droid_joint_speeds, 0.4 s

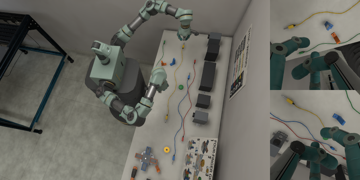R joints 116 31 -83 100 -114 134 112, 439 -139 296, -1 -2 -100, -2 100 -2, 29, tips 0 28 103, 17 10 147, -17 10 147. L joints 125 38 -112 74 -104 120 -91, 548 288 284, 0 -2 -100, 12 -99 2, 29, tips 0 -29 102, 17 -9 147, -17 -9 147. Torso joints 280. Base. Camera 563 -563 1437, -24 32 -91, 96 19 -19

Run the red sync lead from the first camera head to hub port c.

[-0.02, 0.10, -0.30, -0.05, -0.17, -0.10, -0.40, 0.80, 0.000, 0.000, 0.000, 0.000, 0.000, 0.000, 0.000, 0.000, 0.000, -0.27, 0.15, 0.28, 0.15, -0.04, -0.34, 1.42, 0.80, 0.000, 0.000, 0.000, 0.000, 0.000, 0.000, 0.000, 0.000, 0.000, 0.000, 0.000, 0.000, 0.000]
